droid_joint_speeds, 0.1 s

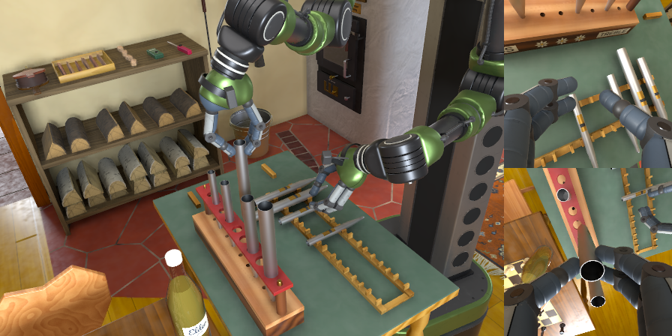R joints -42 48 66 -25 -89 -138, 601 203 354, -8 1 -100, -99 8 8, 13, tips 0 -15 145, 12 16 147, -12 15 146. L joints 22 -18 112 64 -99 50, 429 181 159, 53 -34 -77, -27 -93 23, 23, tips 0 20 146, 12 -19 146, -12 -20 147. Torso joints 629. Base. Camera 781 863 767, -24 -79 -56, -93 35 -8

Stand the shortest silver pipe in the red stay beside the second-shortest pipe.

[0.01, 0.07, -0.13, 0.00, 0.06, 0.01, 1.00, 0.000, 0.000, 0.000, 0.000, 0.000, 0.000, 0.000, 0.000, 0.000, -0.50, 0.01, 0.00, -0.56, 0.27, 1.06, 0.82, 0.000, 0.000, 0.000, 0.000, 0.000, 0.000, 0.000, 0.000, 0.000, 0.000, 0.000, 0.000, 0.00]
